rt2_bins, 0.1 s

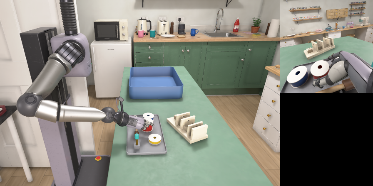R 421 -252 49, 45 69 -57, 84 -54 0, 46, tips 13 -1 105, 12 79 105, 5 37 63, -8 34 55. Base. Camera 385 -1049 583, 1 90 -43, 100 -2 -1

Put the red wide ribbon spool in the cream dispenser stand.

0 128 129 125 128 128 128 131 128 132 128 128 124 128 128 128 128 128 128 128 128 128 128
